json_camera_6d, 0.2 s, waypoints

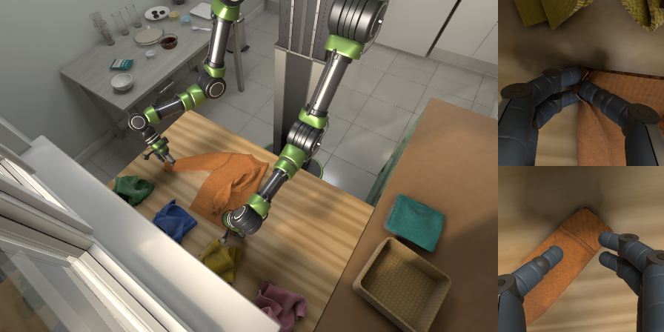R -377 -23 1202, 6 53 85, -79 -49 37, 36, tips 0 -27 145, 12 26 147, -12 26 147. L -51 263 1039, 7 53 84, -87 -38 31, 0, tips 0 5 142, 12 -8 145, -12 -7 144. Base. Camera 1833, -7 -53 -85
{"right": {"position": [-0.377, -0.023, 1.202], "rotation": [-0.611, 0.692, -0.385, -0.789, -0.492, 0.368], "gripper": 0.036, "thumb": [0.000, -0.027, 0.145], "index": [0.012, 0.026, 0.147], "middle": [-0.012, 0.026, 0.147]}, "left": {"position": [-0.051, 0.263, 1.039], "rotation": [-0.485, 0.758, -0.437, -0.872, -0.380, 0.308], "gripper": 0.000, "thumb": [0.000, 0.005, 0.142], "index": [0.012, -0.008, 0.145], "middle": [-0.012, -0.007, 0.144]}, "base": [0.000, 0.000, 0.000]}

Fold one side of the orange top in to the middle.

{"right": {"position": [-0.377, -0.023, 1.202], "rotation": [-0.611, 0.692, -0.385, -0.789, -0.492, 0.368], "gripper": 0.036, "thumb": [0.000, -0.027, 0.145], "index": [0.012, 0.026, 0.147], "middle": [-0.012, 0.026, 0.147]}, "left": {"position": [-0.054, 0.258, 1.036], "rotation": [-0.485, 0.762, -0.430, -0.869, -0.364, 0.335], "gripper": 0.000, "thumb": [0.000, -0.009, 0.135], "index": [0.012, 0.003, 0.140], "middle": [-0.012, 0.004, 0.140]}, "base": [0.000, 0.000, 0.000]}
